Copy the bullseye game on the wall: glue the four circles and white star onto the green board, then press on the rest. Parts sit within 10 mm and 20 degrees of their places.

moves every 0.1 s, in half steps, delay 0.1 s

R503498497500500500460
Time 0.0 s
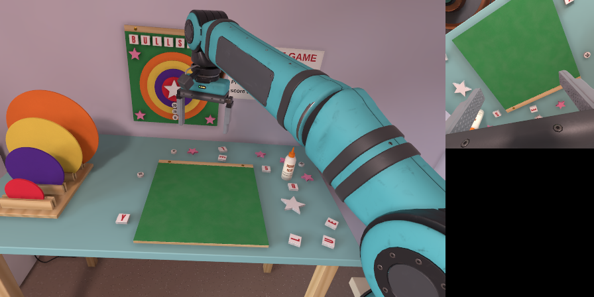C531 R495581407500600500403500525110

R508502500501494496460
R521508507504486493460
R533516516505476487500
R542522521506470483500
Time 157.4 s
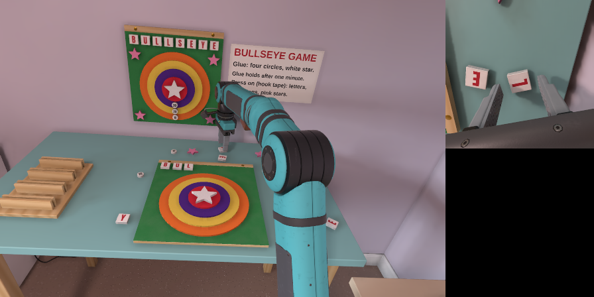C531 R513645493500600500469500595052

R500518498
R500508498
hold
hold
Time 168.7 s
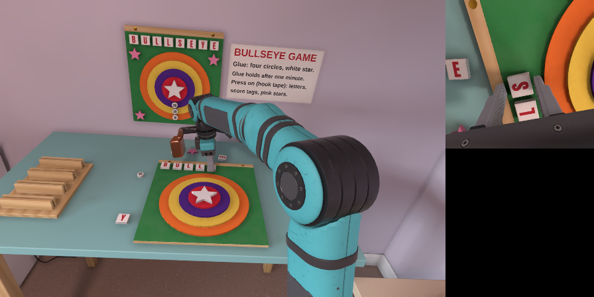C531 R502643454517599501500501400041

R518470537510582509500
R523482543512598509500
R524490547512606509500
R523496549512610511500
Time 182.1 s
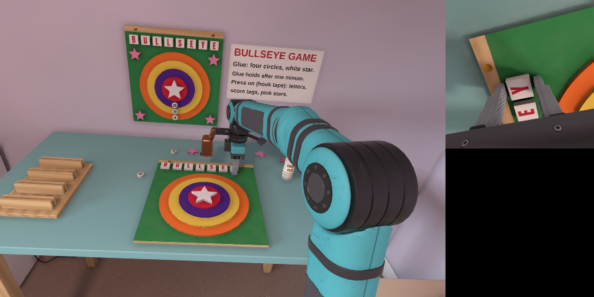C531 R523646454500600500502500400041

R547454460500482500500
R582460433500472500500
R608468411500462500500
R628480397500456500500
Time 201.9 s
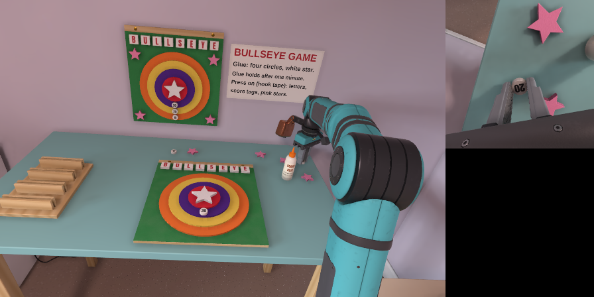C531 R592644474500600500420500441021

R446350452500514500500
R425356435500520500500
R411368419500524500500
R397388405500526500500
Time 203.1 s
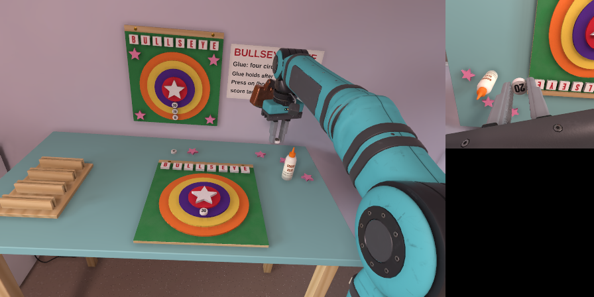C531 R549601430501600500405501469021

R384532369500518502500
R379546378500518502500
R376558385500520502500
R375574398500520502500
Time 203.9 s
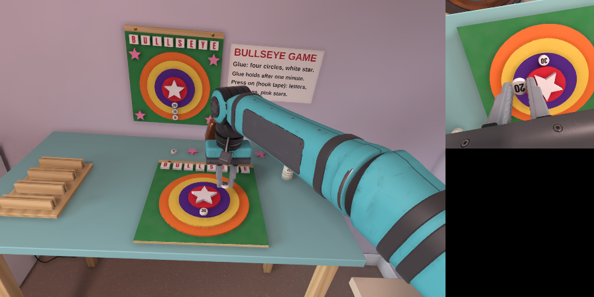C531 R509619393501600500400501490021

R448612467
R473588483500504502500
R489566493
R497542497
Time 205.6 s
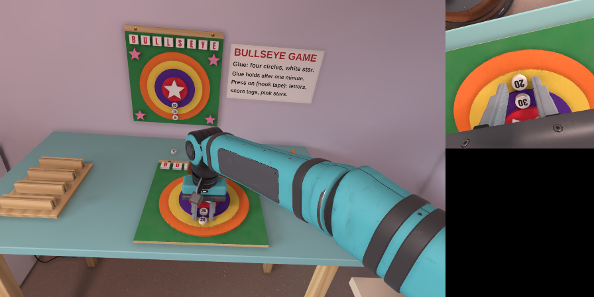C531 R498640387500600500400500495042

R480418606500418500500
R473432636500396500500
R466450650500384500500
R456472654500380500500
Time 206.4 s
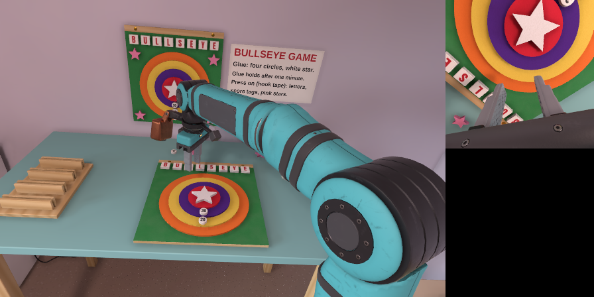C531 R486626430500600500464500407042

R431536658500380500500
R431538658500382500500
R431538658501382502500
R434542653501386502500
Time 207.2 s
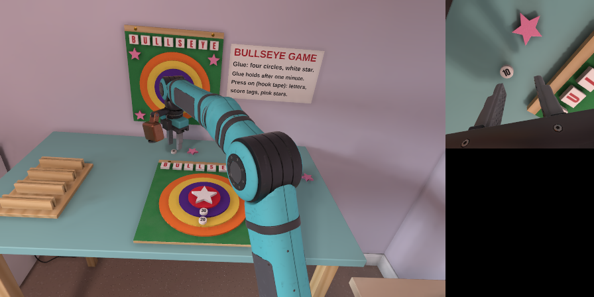C531 R464640479500600500578500437042

R492518515
R498506501502496500500
hold
hold
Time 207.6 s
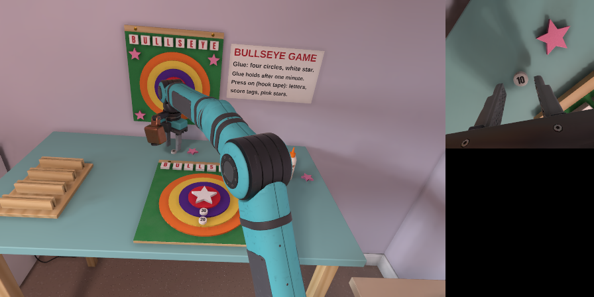C531 R462644483500600500584500446042

hold
hold
R502496499
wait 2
R505508497500498500500
R505518497
R505526497
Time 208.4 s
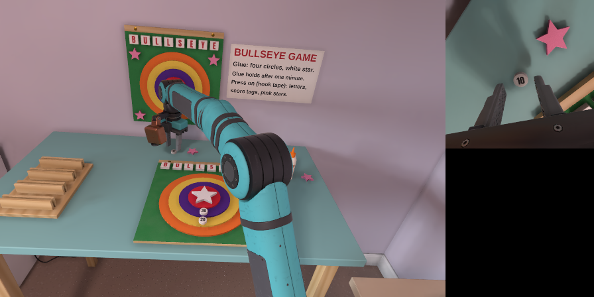C531 R462644483500600500584500446042

R503526497
R502516499
hold
hold
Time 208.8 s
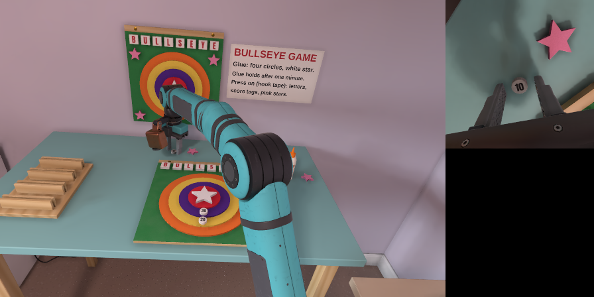C531 R463649482500600500584500446042

R500498498500500500460
R501498496500500500460
R501498496500500500468
hold
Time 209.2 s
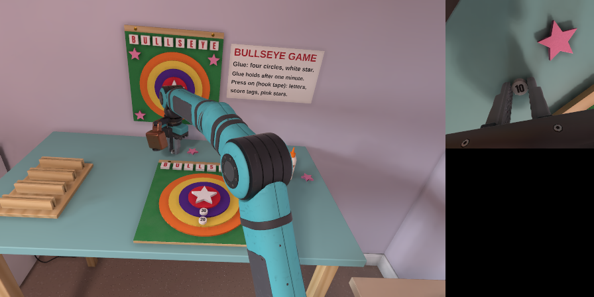C531 R463649483500600500584500446022

hold
hold
R502480499
R501460494
R504426474502496500500
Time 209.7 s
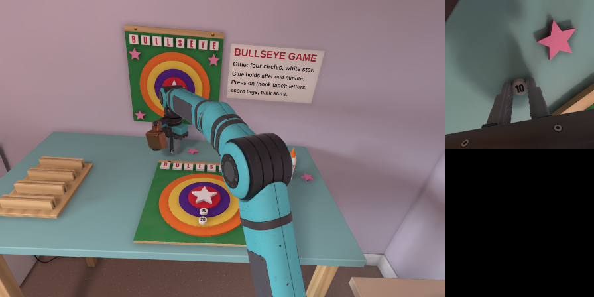C531 R463648482500600500584500446021

R509402447502494500500
R515398405502490500500
R521408369500486500500
R526428344500484500500
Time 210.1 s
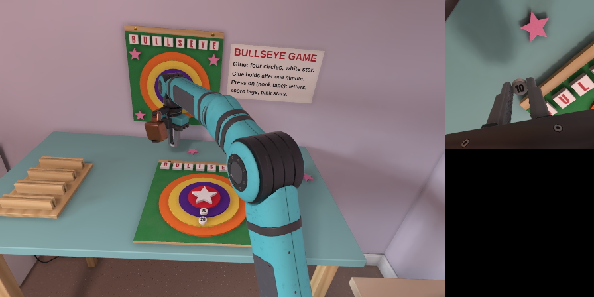C531 R464634473500600501586501450021

R528442332498482500500
R530452326498482500500
R532458325498482500500
R536458326500482500500
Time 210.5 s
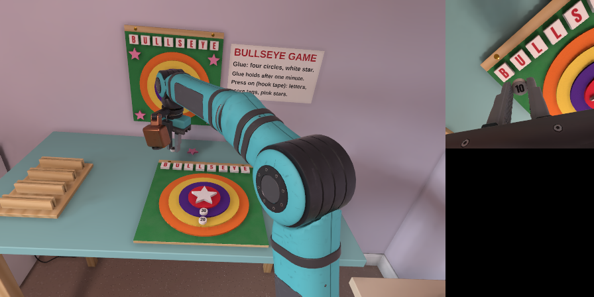C531 R469625446500600501591500459021

R538458326500482500500
R542460327498482500500
R544462327498480500500
R550470329498478500500
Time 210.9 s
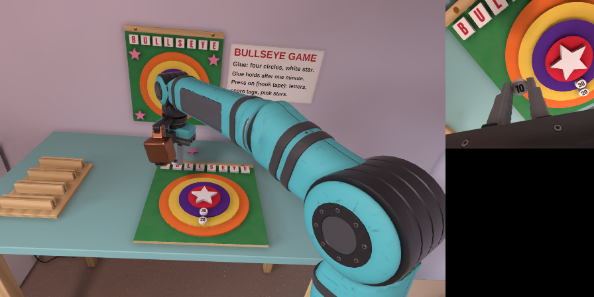C531 R475618418500600501595500468021

R558480331498476500500
R569504344498472500500
R579532363498470500500
R585572395498468500500
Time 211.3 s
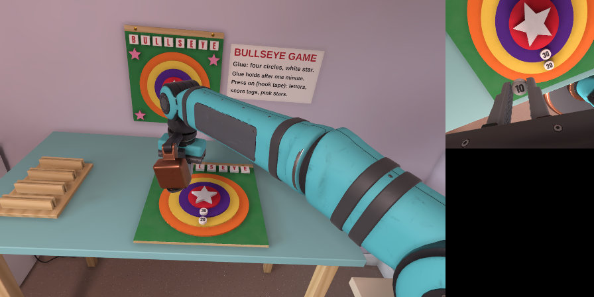C531 R485616391500600501598500482021

R583604428498468500500
R566616456500474500500
R543612474500482500500
R522588485
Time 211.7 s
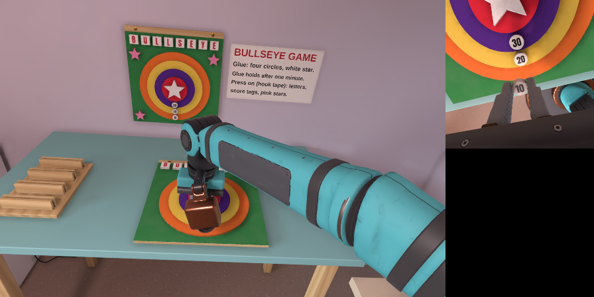C531 R497633379500600500600500499021

R510564492
R503540497
R502524499
R500512498
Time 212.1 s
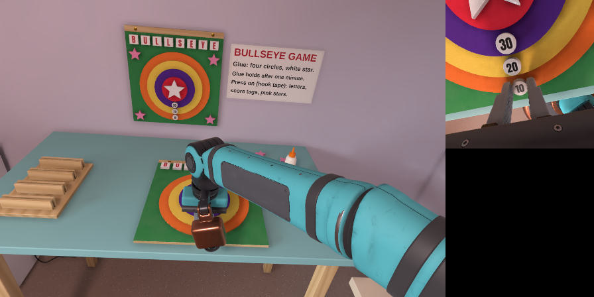C531 R499644378500600500600500502021

hold
R500502498
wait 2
R500502498500500500510
hold
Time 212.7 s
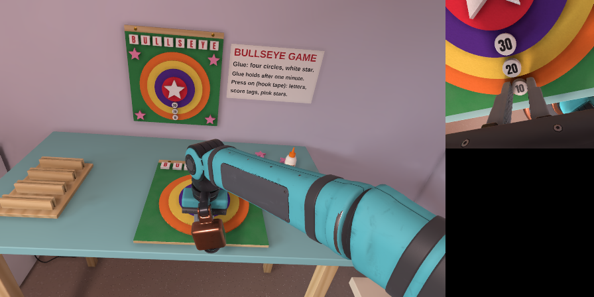C531 R499645378500600500600500502022

hold
hold
R500488498
R500472498
R497452514500502500529
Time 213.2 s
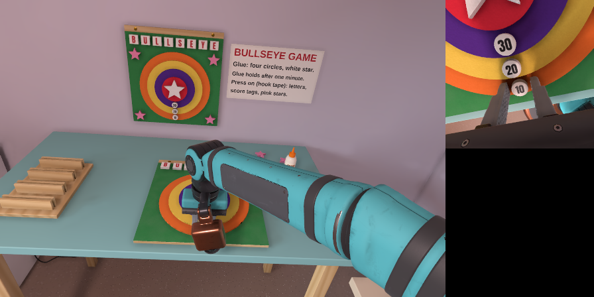C531 R499645378500600500600500502031

R493432537500508500500
R487430579500516500500
R481440619500526500500
R476460651500532500500
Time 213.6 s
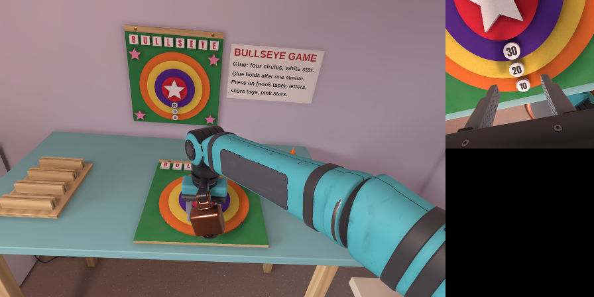C531 R498636383500600500600500498060

R474478667500536500500
R473492672502536500500
R472502674502536500500
R472510674502536499500
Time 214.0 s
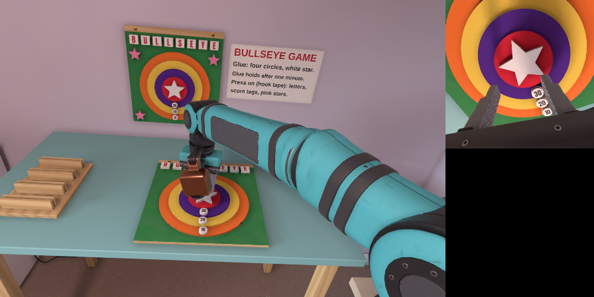C531 R494631409500600499598500479060

R472514674502536499500
R473518672502536500500
R473518672502536500500
R475522673502536500500
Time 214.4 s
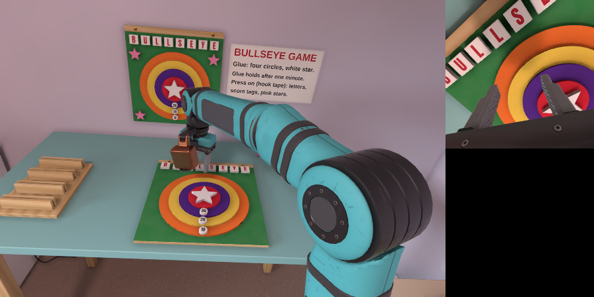C531 R489633438500600500592500460060

R473524672502536500500
R474528667502536500500
R476530657502534500500
R481532631502528500500
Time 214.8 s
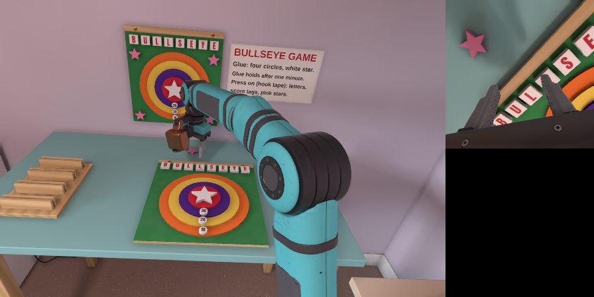C531 R484637467500600499581500442060

R486530593502520500500
R493524554
hold
R501502506
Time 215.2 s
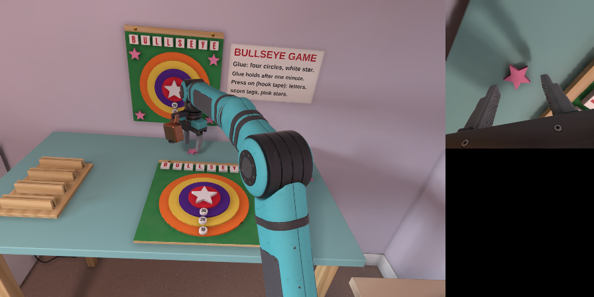C531 R481643485500600499573500431060

R500498500
hold
hold
R500508498500502500500
R500520498
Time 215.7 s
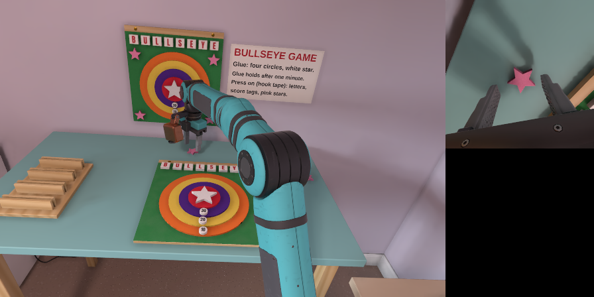C531 R481644486500600500573500431060

R500530498
R500528498
R501518496
hold
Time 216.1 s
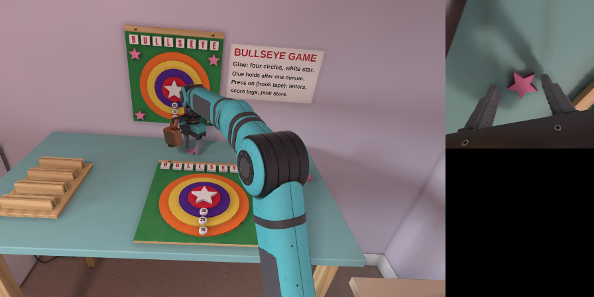C531 R481648486500600500572500431060

R500500498
hold
R500496498502500500466
R500496498
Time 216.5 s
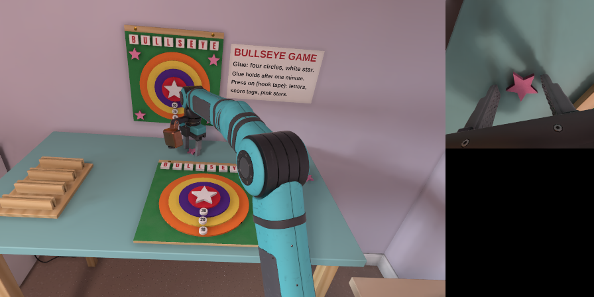C531 R481649486500600500572500431059

hold
R500496498500500500500
hold
hold
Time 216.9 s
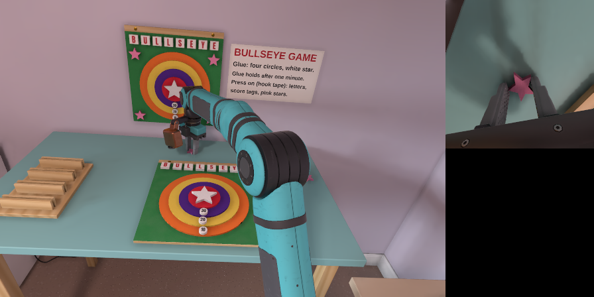C531 R481649486500600500572500431032

hold
hold
R502482499
R499466494
R492444475500494500500
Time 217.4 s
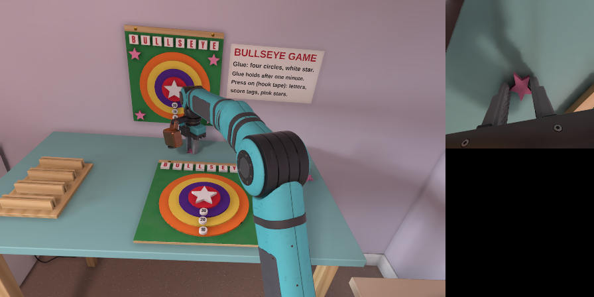C531 R481649486500600500572500431029

R478432447500486500500
R460432410500474500500
R447442378500464500500
R436456357500458500500
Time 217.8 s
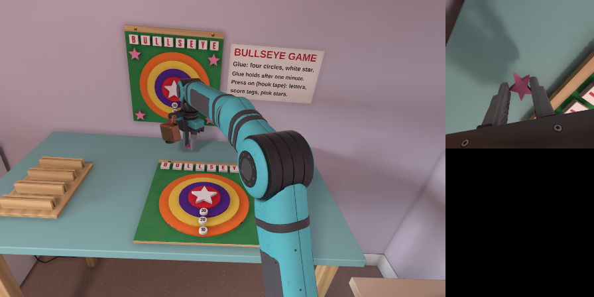C531 R478640480500600500576500435029

R434472348500456500500
R433492350500456500500
R436512357500458500500
R450534385498468500500
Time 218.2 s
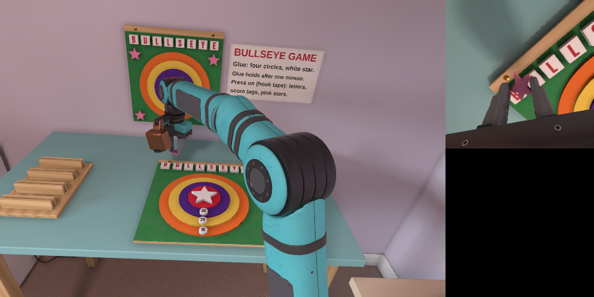C531 R467634456500600501590500456029

R464550417498478501500
R482554455498488501500
R493546480
R498532491
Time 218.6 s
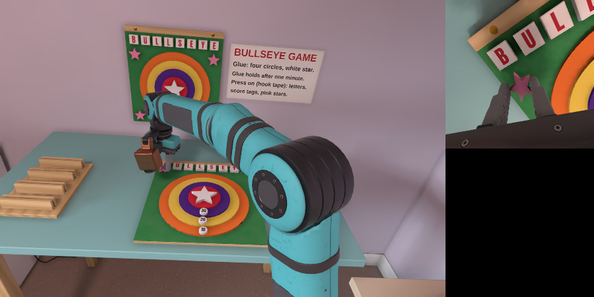C531 R460642440500600500595500470029

R501520496
R501510496
hold
hold
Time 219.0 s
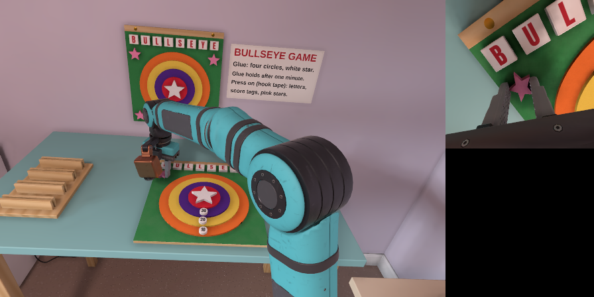C531 R460646440500600500596500471029

R500500498500500500521
hold
hold
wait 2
R503498497
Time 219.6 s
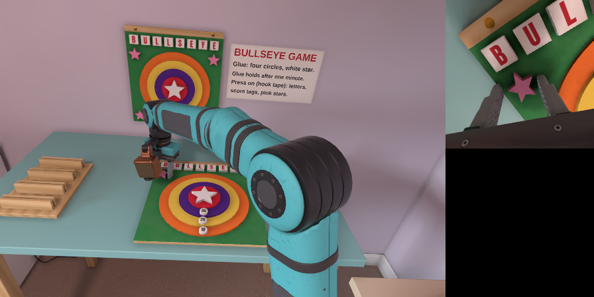C531 R459646440500600500596500471050

R503490497
R503478497
R515464506500500500511
R537456517
R570458535500502500500
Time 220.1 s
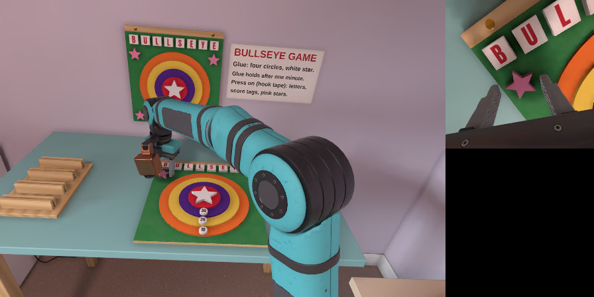C531 R460643440500600500596500471061

R604466554500504500500
R630476567500506500500
R645484574500506500500
R650490578502506500500
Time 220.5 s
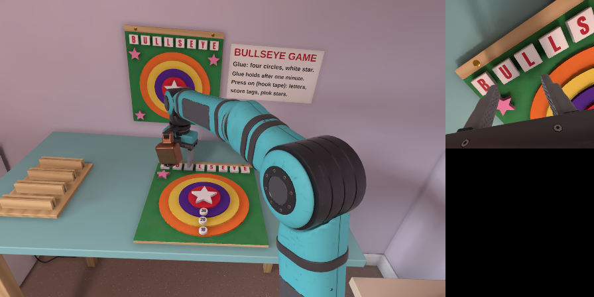C531 R477638449500600500595500469061

R650494578502506499500
R652496578502506499500
R652498578500506498500
R652500578500506498500
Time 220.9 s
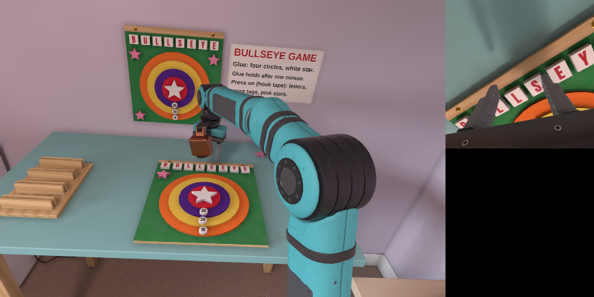C531 R501638462499600500594501466061

R652502578500506498500
R650504578500506498500
R652508578500506498500
R647510575502506499500
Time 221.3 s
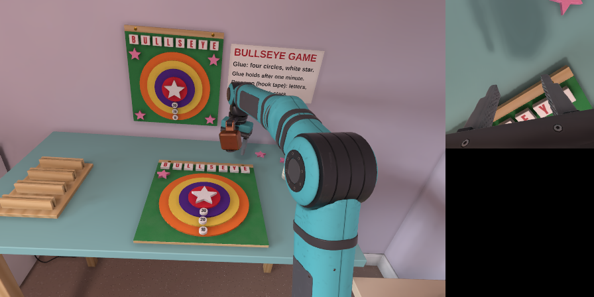C531 R526638475499600500593500463061

R637516570502506499500
R614518556
R583522541500504500500
R548518524
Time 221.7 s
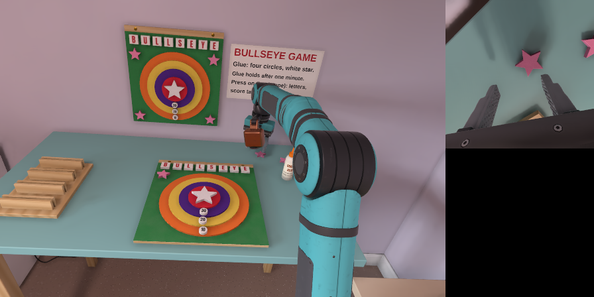C531 R547641487500600500592500460061

R522512510
hold
hold
hold
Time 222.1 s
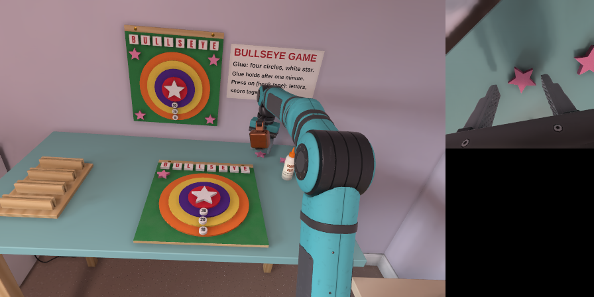C531 R552644489499600500591500459061

hold
R500508498
R500520498500498498500
R501528496
R501528496
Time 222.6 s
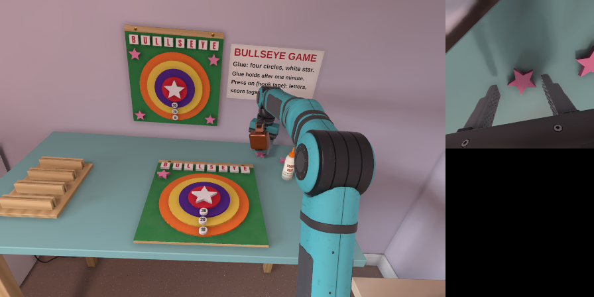C531 R552646489500600500592500460061

R501518496
hold
hold
hold
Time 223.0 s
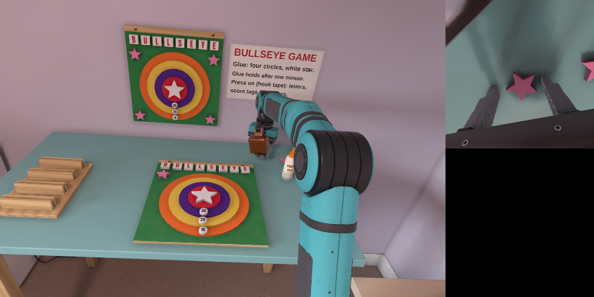C531 R552649489501600500592500460061

R502498499500500500466
hold
hold
hold
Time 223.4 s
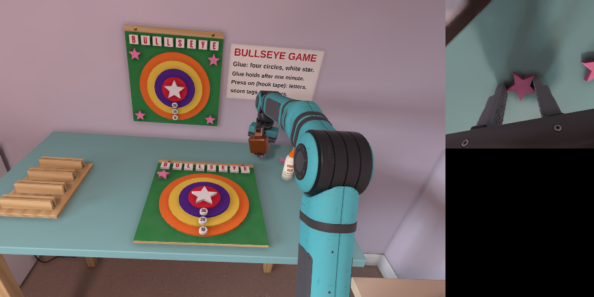C531 R552649489501600500592500460037

R500496498
hold
hold
hold
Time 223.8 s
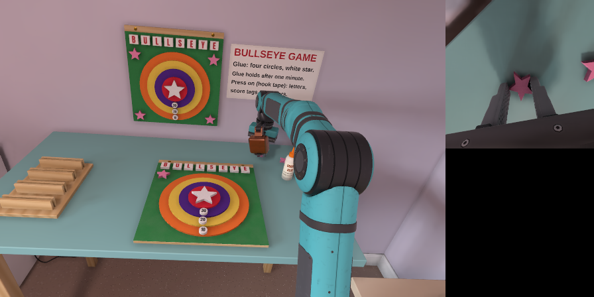C531 R552649489501600500592499460030

R500482498502500500496
R499466494
R492442473
R482430446500496500500
R467430408500494500500
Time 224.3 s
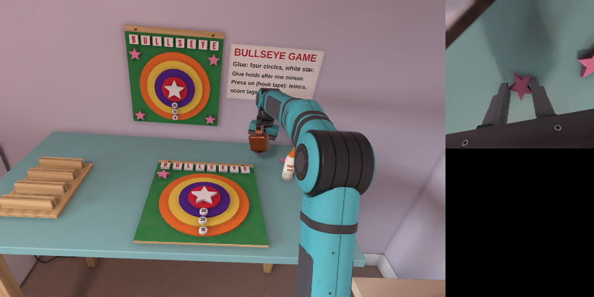C531 R551645488500600501592500460029

R454442374500490500500
R445458353500490502500
R443472344500488502500
R443492346498490501500
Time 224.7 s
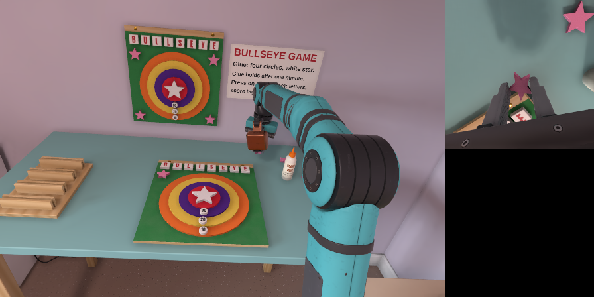C531 R545635470501600501593500464029

R447512353498490500500
R456536384498492500500
R470552419500494500500
R484556455
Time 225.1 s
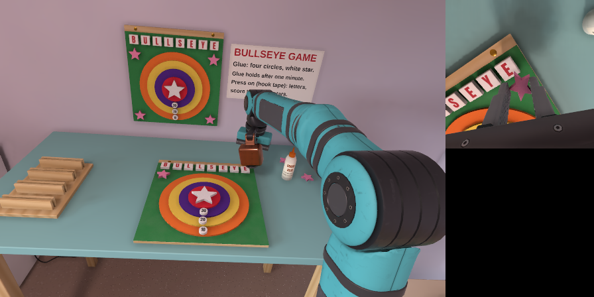C531 R536636447501600501595500470029

R495548478
R500532492
R500520498
R500510498
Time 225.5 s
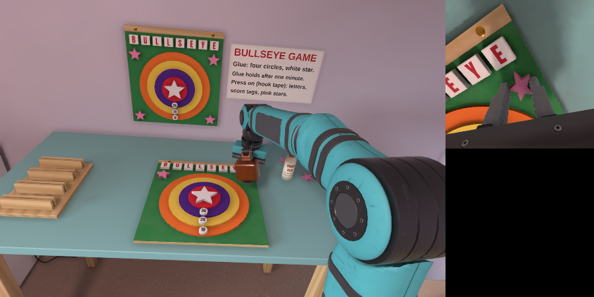C531 R534645441500600501596500471029

hold
hold
R500502498500500500521
hold
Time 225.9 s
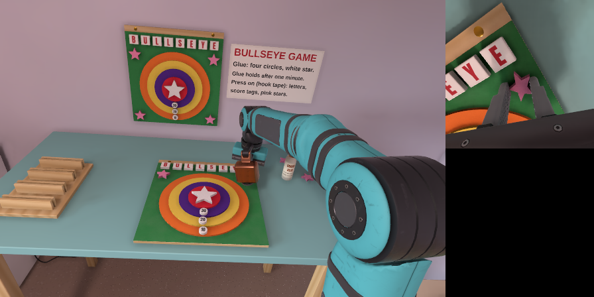C531 R534646441500600501596500471029

hold
hold
R502496499
R502482499
R502462500500500500511
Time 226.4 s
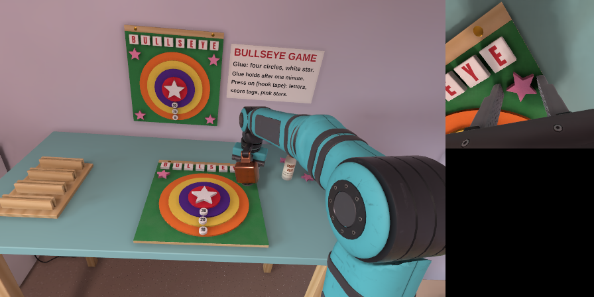C531 R534646441500600501596500471050

R507434514500508500500
R516414537500518500500
R538416573500538500500
R562430601500558500500
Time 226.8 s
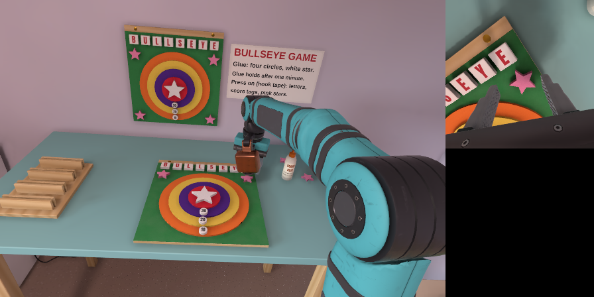C531 R535636445500600500594500466061

R593460615500582500500
R621484614500598500500
R640508602500608500500
R647526591502612500500
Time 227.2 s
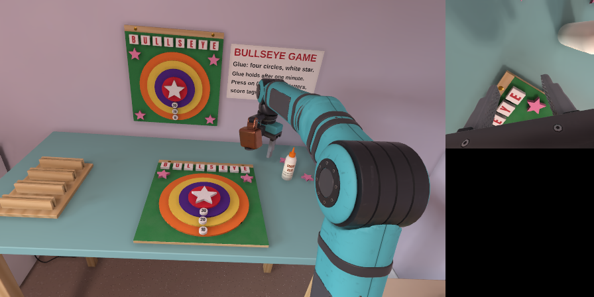C531 R550630463500600500569499428061

R642546578502608499500
R626560566502596499500
R592562545500570498500
R555554526502542499500
